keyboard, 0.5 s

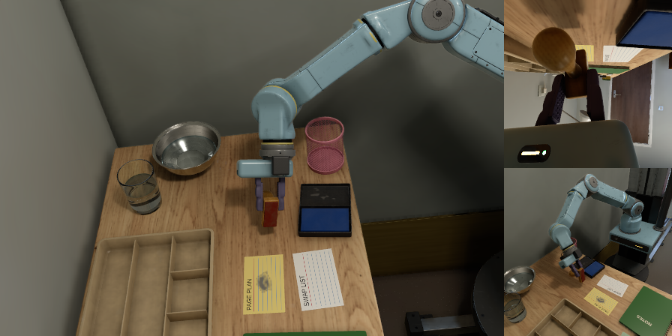R -50 828 730, -8 74 -67, 98 20 10, 29. Camera 1659, -9 70 71, 99 12 0

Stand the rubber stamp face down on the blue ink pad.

> d33 r12 w3 i16 q10 j30 x29
